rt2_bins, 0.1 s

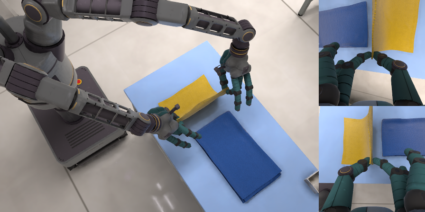R 681 474 932, -1 56 -83, 100 2 0, 0, tips 0 -14 233, 37 124 232, 0 14 235, -37 124 232. L 678 782 945, 24 -26 -93, -97 0 -25, 0, tips 0 17 232, 37 -124 232, 0 -11 235, -37 -124 232. Camera 1093 176 2396, -34 17 -93, 54 84 -5

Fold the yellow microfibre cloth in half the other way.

0 128 128 128 128 128 128 255 128 128 128 128 128 128 128 128 128 128 128 128 128 128 128 128 128 128 255 128 128 128 128 128 128 128 128 128 128 128 128
